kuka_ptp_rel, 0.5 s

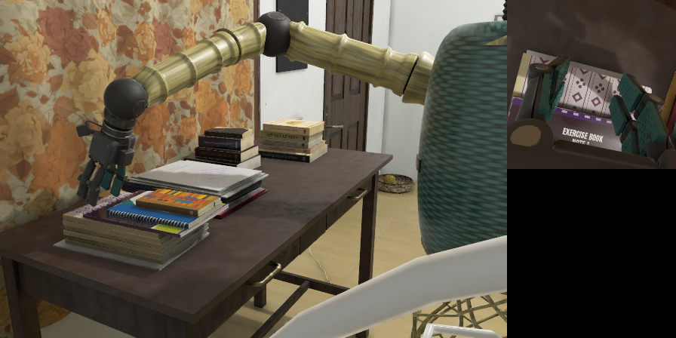R joints 109 9 66 81 87 70 86, 889 114 98, 41 -10 -91, -23 -97 0, 60. Torso joints 504. Base. Camera 313 1028 426, 22 -94 -27, -97 -23 -1

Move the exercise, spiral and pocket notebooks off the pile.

PTP_REL {A1 -4.10, A2 -1.74, A3 -1.05, A4 -8.86, A5 -0.33, A6 -2.63, A7 -5.83}
